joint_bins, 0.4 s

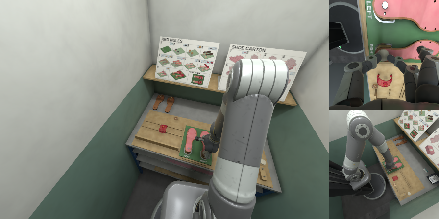R joints -2 31 -13 136 28 16 -35, 426 -59 893, 4 1 -100, 99 -16 3, 14, tips 0 -20 175, 30 95 176, 0 18 179, -30 96 176. Torso joints 841. Base. Camera 19 168 1710, 67 10 -73, 15 -99 0

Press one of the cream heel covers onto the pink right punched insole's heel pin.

128 127 128 129 127 128 128 49 128 117 130 128 149 114 128 145 131 128 148 115 129 128 128 128
